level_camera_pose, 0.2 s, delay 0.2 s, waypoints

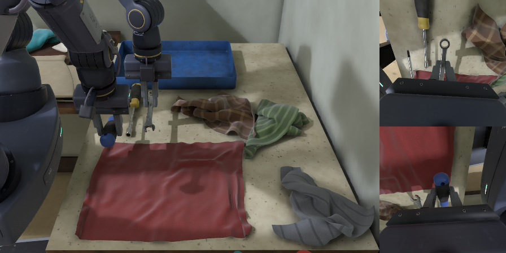R -182 532 718, 0 98 20, -100 0 1, 33. L -100 538 846, 0 100 -7, 100 0 1, 12. Base. Camera 611, 0 59 81, 100 0 0
R454633429500598520400500501033 L475634462500600493600500501012 B500500500

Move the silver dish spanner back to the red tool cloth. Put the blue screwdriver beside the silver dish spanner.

R457633414501598520400500503025 L476636448500600493600500499008
